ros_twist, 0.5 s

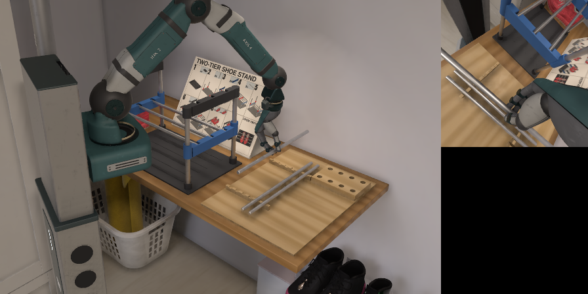R 558 -96 150, 21 -57 -80, -27 75 -60, 7, tips 15 36 124, 24 58 126, 7 58 125. Base. Camera -290 -1239 929, 43 76 -48, 88 -48 2

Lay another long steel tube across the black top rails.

twist: {linear: {x: -0.001, y: 0.002, z: 0.220}, angular: {x: 0.00, y: 0.00, z: 0.00}}
gripper: {position: 0.000}
thumb: {thumb_x: 0.000, thumb_y: 0.000, thumb_z: 0.000}
index: {index_x: 0.000, index_y: 0.000, index_z: 0.000}
middle: {middle_x: 0.000, middle_y: 0.000, middle_z: 0.000}
cmd_vel: {linear: {x: 0.000, y: 0.000}, angular: {z: 0.000}}
